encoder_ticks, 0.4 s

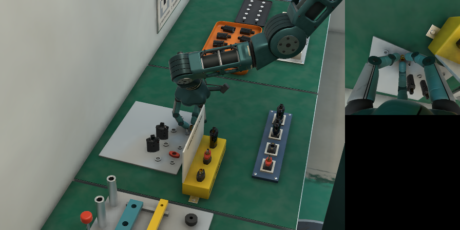R joints -66 25 52 -35 -97 -62, 298 336 29, 0 0 -100, -64 77 0, 14, tips 0 -15 152, 13 8 152, -13 8 152. Torso joints 808. Base. Camera -737 895 979, 71 -34 -62, -43 -90 0
1296,2338,2644,1646,948,1341,14,0,-15,152,13,8,152,-13,8,152,808,0,0,2048

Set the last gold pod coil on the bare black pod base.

1296,2340,2631,1646,958,1348,14,0,-15,153,13,8,152,-14,8,153,808,0,0,2048
